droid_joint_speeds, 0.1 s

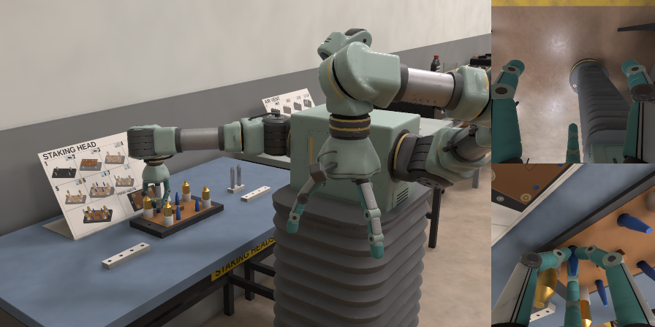R joints 89 45 103 95 64 93 -104, 90 -692 54, 0 0 -100, -43 90 0, 8, tips 0 -12 145, 11 5 145, -11 6 145. L joints 128 38 -104 89 -105 124 -53, 486 230 366, 0 0 -100, 51 -86 0, 142, tips 0 82 147, 71 -41 147, -71 -41 147. Torso joints 396. Base. Camera 1139 569 698, -74 -61 -30, -63 77 -2

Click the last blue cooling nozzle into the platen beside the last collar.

[-0.12, 0.01, 0.15, -0.03, 0.11, -0.07, 0.03, 0.96, 0.000, 0.000, 0.000, 0.000, 0.000, 0.000, 0.000, 0.000, 0.000, 0.00, 0.00, 0.00, 0.00, 0.00, 0.00, 0.00, 0.00, 0.000, 0.000, 0.000, 0.000, 0.000, 0.000, 0.000, 0.000, 0.000, 0.000, 0.000, 0.000, 0.00]
